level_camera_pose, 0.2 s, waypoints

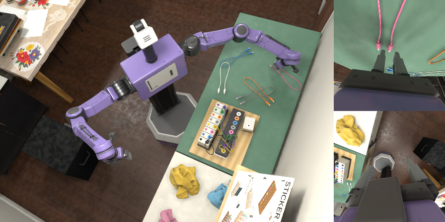R -453 1281 264, 0 100 0, -98 0 -17, 94. L 449 1617 919, -23 91 35, -82 1 -57, 25. Base. Camera 2490, -15 92 36, 99 17 0
R387820316500600500402500483094 L612904480477591535418501443025 B500500500

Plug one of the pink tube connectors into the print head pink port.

L612912480477591535417501444025
